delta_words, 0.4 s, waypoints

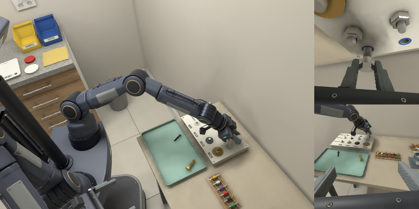R -199 760 292, 76 34 56, 61 -6 -79, 110. L 260 954 611, 65 76 -6, 10 0 100, 27. Base. Camera 1023, -8 75 66, 99 11 0

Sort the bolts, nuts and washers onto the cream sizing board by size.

R right 0 tipaway 0 L left 1 up 7 near 1 tipaway 0 open 15 B500500500
